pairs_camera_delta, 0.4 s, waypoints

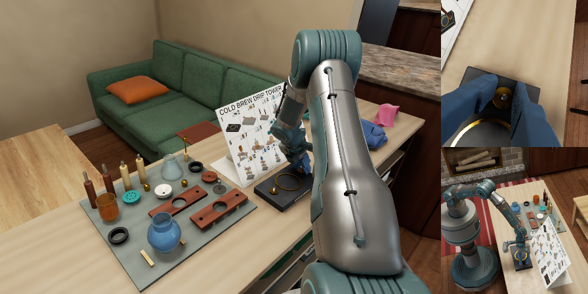R 315 80 1056, 45 58 68, 65 30 -70, 26. Base. Camera 713, 0 -83 -56

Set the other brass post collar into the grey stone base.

position x=+0 y=+7 z=+4 rotation rx=+0.0 ry=-0.1 rz=+0.0 grip=-6 | base forward=+0 left=+0 turn_left=+0.0
